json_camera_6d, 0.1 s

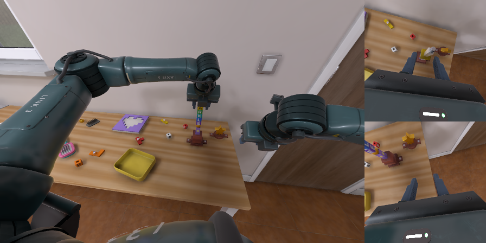R 231 66 412, 9 37 92, 99 7 -13, 42. L 78 -65 517, 6 36 93, 99 8 -9, 42. Base. Head 16 38. Camera 497, 0 -79 -61
{"right": {"position": [0.231, 0.066, 0.412], "rotation": [0.114, -0.925, 0.362, 0.989, 0.072, -0.129], "gripper": 0.042}, "left": {"position": [0.078, -0.065, 0.517], "rotation": [0.111, -0.931, 0.349, 0.992, 0.083, -0.094], "gripper": 0.042}, "base": [0.000, 0.000, 0.000], "head": [0.279, 0.656]}

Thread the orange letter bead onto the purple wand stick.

{"right": {"position": [0.231, 0.066, 0.411], "rotation": [0.114, -0.925, 0.362, 0.989, 0.072, -0.129], "gripper": 0.042}, "left": {"position": [0.067, -0.049, 0.487], "rotation": [0.096, -0.930, 0.354, 0.994, 0.072, -0.081], "gripper": 0.042}, "base": [0.000, 0.000, 0.000], "head": [0.279, 0.656]}
